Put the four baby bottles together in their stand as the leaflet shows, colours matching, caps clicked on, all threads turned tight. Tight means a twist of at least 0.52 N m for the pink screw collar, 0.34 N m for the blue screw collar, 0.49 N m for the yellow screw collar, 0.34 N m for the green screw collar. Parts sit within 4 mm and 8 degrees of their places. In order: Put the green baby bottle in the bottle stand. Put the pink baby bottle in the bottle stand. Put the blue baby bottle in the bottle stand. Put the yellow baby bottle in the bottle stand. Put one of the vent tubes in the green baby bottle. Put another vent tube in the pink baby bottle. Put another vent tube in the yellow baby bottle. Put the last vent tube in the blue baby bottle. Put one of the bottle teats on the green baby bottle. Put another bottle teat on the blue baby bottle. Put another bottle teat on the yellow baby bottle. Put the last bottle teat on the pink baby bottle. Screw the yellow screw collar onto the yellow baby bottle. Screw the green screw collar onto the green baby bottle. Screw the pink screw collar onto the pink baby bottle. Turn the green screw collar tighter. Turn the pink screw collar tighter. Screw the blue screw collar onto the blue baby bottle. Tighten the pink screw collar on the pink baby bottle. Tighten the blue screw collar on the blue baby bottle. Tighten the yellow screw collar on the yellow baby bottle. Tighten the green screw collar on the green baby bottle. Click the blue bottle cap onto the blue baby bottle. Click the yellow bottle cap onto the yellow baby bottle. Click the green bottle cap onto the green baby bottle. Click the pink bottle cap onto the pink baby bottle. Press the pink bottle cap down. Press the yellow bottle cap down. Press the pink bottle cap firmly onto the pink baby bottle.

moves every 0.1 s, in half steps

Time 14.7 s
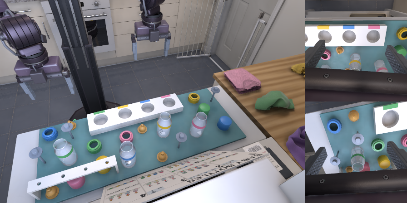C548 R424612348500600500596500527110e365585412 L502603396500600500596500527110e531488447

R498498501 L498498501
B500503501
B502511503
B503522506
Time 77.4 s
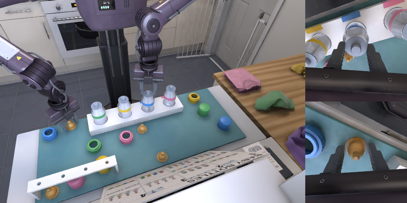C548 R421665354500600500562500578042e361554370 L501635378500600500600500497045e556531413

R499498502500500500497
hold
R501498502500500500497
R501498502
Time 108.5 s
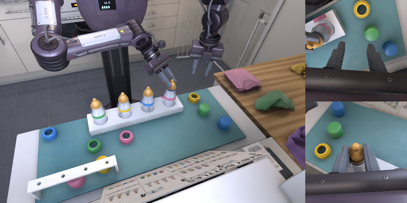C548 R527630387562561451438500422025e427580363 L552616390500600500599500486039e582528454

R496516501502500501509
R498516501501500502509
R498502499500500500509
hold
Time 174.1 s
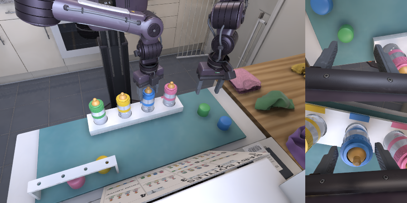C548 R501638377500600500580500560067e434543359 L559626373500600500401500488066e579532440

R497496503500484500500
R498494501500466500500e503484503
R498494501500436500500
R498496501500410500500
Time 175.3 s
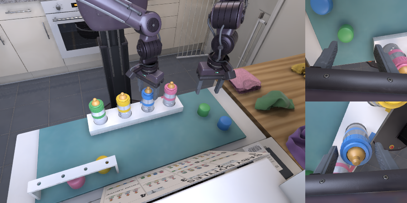C548 R501637377500600500415500552067e439527365 L559626373500600500401500488066e579532441

R498498501498398499500e515472519
R498500501498396499500
R498500501500396500500e516470523
R498498501500398500500
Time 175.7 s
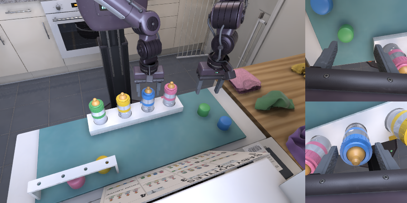C548 R501637377500600500403500476067e442520370 L559626373500600500401500488066e579532441

R498498501500398500500e510482515
R498498501500398500500e505494506
R498498501500398500500e502502501
R498500501500398500500e499508496
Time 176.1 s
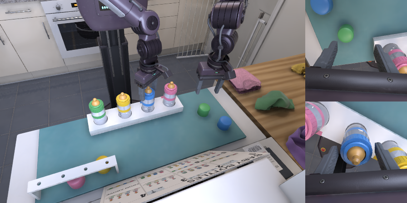C548 R501637378500600500448500415067e444517372 L559626373500600500401500488066e579532440

R498500501500398500500e501504498
R498498501500396500500e502500501
R498498501500396500500e501504498
R498498501500398500500e502502501
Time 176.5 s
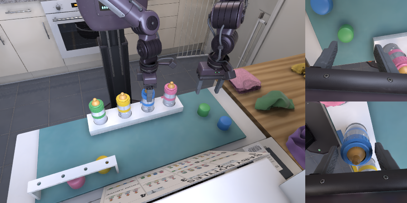C548 R501637378500600500524500403067e443518372 L559626373500600500401500488066e579532441

R498498501500398500500e504502501
R498500501500398500500e501506496
R498500501500398500500e502502501
R496498501500396500500e503500503
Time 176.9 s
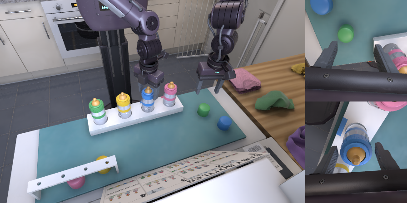C548 R501637377500600500586500448067e443517372 L559626373500600500401500488066e579532441

R498498501500396500500e499506496
R498498501500400500500
R498500501500410500500
R498498501500426500500
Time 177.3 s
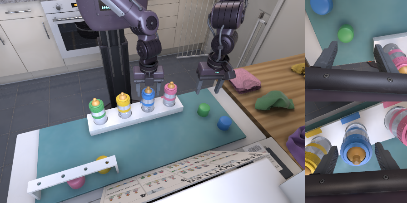C548 R501637378500600500598500518067e444516374 L559626373500600500401500488066e579532441

R498498501500456500500
hold
hold
hold
R498498501500500500460
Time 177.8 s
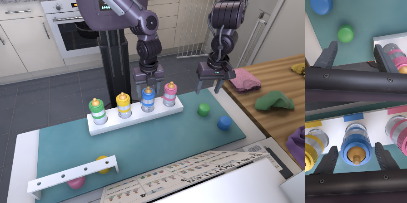C548 R501637377500600500595500530067e445514375 L559626373500600500401500488066e579532440

R498498501500500500460
R498498501500500500460
R498500501
R498500501500500500460
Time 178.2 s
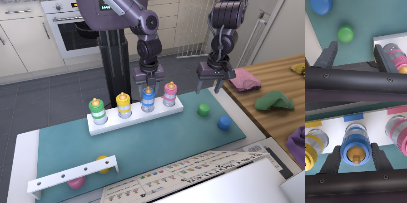C548 R501637377500600500595500530053e445514375 L559626373500600500401500488066e579532440

R498500501500500500490
R498502501500508500490
R498508501500524500490
R498510501500550500500
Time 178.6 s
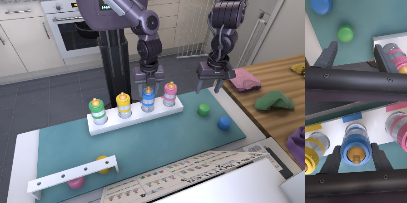C548 R501637377499600500599501517053e445515375 L559626373500600500401500488066e579532440

R496510501501582498500
R496510501501602498500
R498510501500608500500
R498510501500608500500
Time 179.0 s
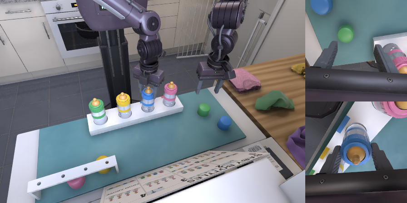C548 R501637377499600500584501445053e442521369 L559626373500600500401500488066e579532440

R496510501499608498500
R496510501499610498500
R496510501500610500500
R498510501500610500500
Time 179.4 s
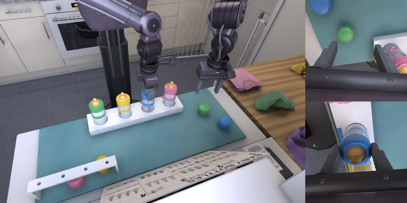C548 R501637377500600500517500401053e439529364 L559626373500600500401500488066e579532440

R496508501500608500500
R496508501500608500500
R496508501500610500500e495532490
R496508501498610499500
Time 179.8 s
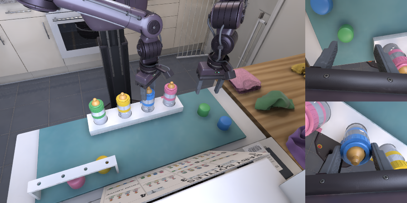C548 R501637377500600500439500420053e436536361 L559626373500600500401500488066e579532440

R496508501498610499500
R496508501500610500500e494528492
R496508501500608500500e502514499
R496508501500608500500e504506501
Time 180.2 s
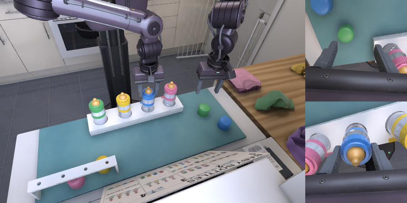C548 R501637377500600500400500490053e435540360 L559626373500600500401500488066e579532440

R496508501500610500500e504504501
R496508501500610500500e504506501
R496506501500608500500e501510498
R496506501500608500500e504502501
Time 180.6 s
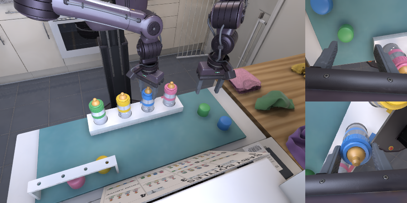C548 R501637377500600500425500566053e435540360 L559626373500600500401500488066e579532440

R496506501500610500500e504504501
R496506501500610500500e502502501
R496506501500610500500e504506501
R496506501500608500500e504504501
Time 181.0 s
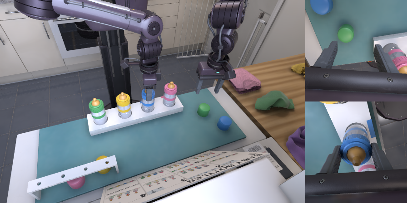C548 R501638377500600500498500600053e435540360 L559626373500600500401500488066e579532440

R496506501500608500500e501510498
R496506501500602500500
R496506501500590500500e495526494
R496506501500564500500
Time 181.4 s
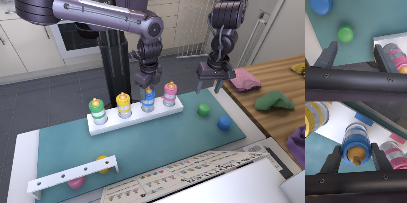C548 R501638377500600500563500578053e435543359 L559626373500600500401500488066e579532440

R496506501500530500500
hold
hold
R496506501500502500513 L498498501500500500510
hold
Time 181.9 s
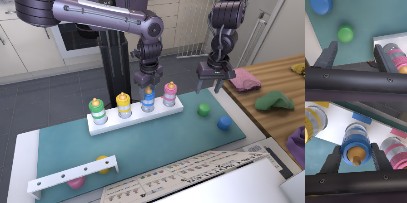C548 R501638377500600500569500573053e434544359 L559626373500600500401500488066e579532440

hold
hold
hold
R498498501
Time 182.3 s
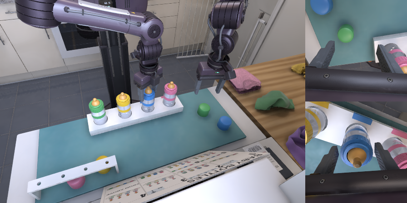C548 R501639377500600500569500573066e434544359 L559626373500600500401500488076e579532441

R497496503500496500500
R497492503500484500500 L494500505500498500500
R498488501500466500500e501478502 L492502506499494504500
R498480501500444500500e507450510 L486506511496488507500
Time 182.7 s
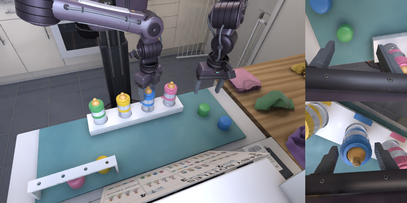C548 R501637377500600500558500581066e435542359 L558627374498600500401498486076e579532441

R498472501500422500500e508440515 L482508518494482513500
R499466502500406500500e502446513 L473514528493468525500
R499464502500398500500e500454513 L463518533489456536500
R498464501500394500500e497464510 L461518532486450542500
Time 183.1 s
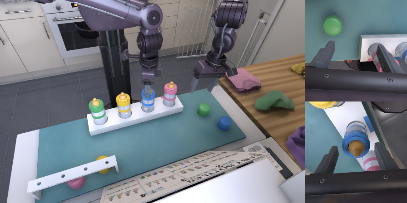C548 R501630377500600500494500600066e436530363 L553630379482598491409480464076e584539453

R498464501500394500500e499466512 L464516529485450544500
R503464503500394500500e503460518 L467514526483450545500
R508468507500394500500e512460522 L469512522483450545500
R516476509500396500500e521464527 L472510519483452543500
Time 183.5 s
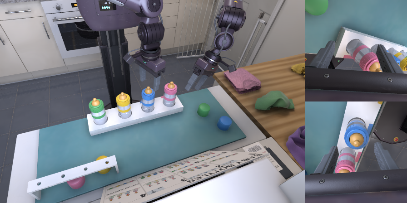C548 R502623378500600500423500564066e436521366 L546633384458585468440448439076e587549477

R524486509500396500500e531470530 L474510519482454539500
R530492513500394500500e536474533 L475510520483452537500
R530496513500394500500e537478536 L478510519486452535500
R530498513500394500500e537480538 L477510520490452535500
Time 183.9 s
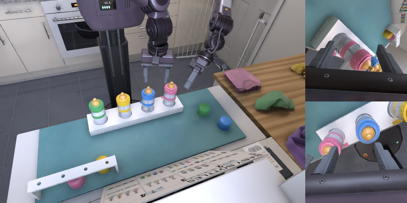C548 R509621381499600500401499489066e443514374 L541636388453567442482429432076e583554495

R530500513501392498500e538480540 L477512520492452533500
R530500513501392498500e537486538 L477512520495452532500e492494519
R530498513500394500500e531506522 L479514521497454532500e499492502
R532498513500394500500e528520510 L479516523500454535500e505500491
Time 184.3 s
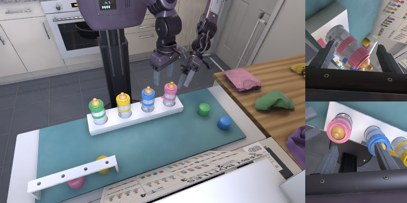C548 R516621383500600500440500420066e450512381 L537639393462553424526427436076e581553501

R532502513500392500500e527522508 L477516520500454535500e508508479
R530506513501394498500e526526503 L477516520502454536500
R526512512501396498500e524536497 L477516522503456538500
R518520511500394500500e521544492 L477516520503460538500
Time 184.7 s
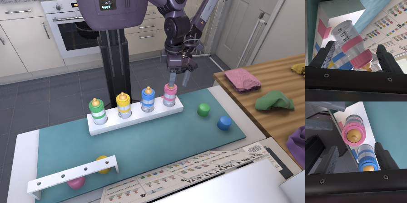C548 R523623386500600500517500401066e455517381 L532643397476546414565442451076e583556495

R510528507500394500500e518546489 L478518517504462537500
R503532503500394500500e514540489 L478518512504466535500e503544470
R499534502500394500500e510534493 L478518510503468532500e498548479
R498534501498394499500e509528496 L479516508504470530500
